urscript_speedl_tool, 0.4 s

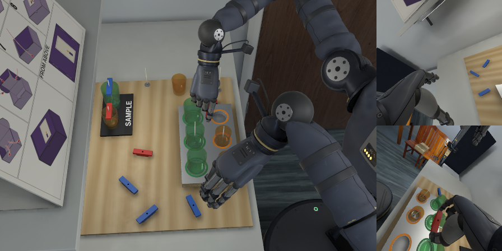R 58 979 762, -1 100 0, -13 0 -99, 37, tips 15 12 124, 15 82 126, 7 45 63, -10 43 56, -22 42 51. L 83 795 426, 0 100 0, 89 0 45, 96, tips 15 12 123, 21 -106 124, 4 -106 125, -13 -107 122, -28 -104 102. Camera 1140, 0 81 58, 100 0 0

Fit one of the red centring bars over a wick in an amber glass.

speedl(in_tool([0.102, 0.052, 0.055, -0.01, 0.00, -0.40]), a=5) # right
rq_move(198) # right
set_thumb([0.000, 0.000, 0.000]) # right
set_index([0.000, 0.000, 0.000]) # right
set_middle([0.000, 0.000, 0.000]) # right
set_ring([0.000, 0.000, 0.000]) # right
set_little([0.000, 0.000, 0.000]) # right
speedl(in_tool([0.000, 0.000, 0.000, 0.00, 0.00, 0.00]), a=5) # left
rq_move(0) # left
set_thumb([0.000, 0.000, 0.000]) # left
set_index([0.000, 0.000, 0.000]) # left
set_middle([0.000, 0.000, 0.000]) # left
set_ring([0.000, 0.000, 0.000]) # left
set_little([0.000, 0.000, 0.000]) # left
